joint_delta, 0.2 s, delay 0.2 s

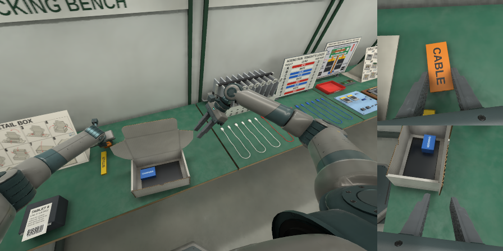R joints 46 51 -48 97 92 -75 -52, 599 -248 192, 4 57 -82, 100 -9 -2, 39. L joints 61 22 -84 54 41 -49 60, 847 247 20, 54 9 -84, 17 -98 0, 43. Torso joints 828. Base. Camera 133 -29 774, 65 -24 -72, -34 -94 0

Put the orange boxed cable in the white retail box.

R500501500502500500501500 L507560503638478434546482 B500500500
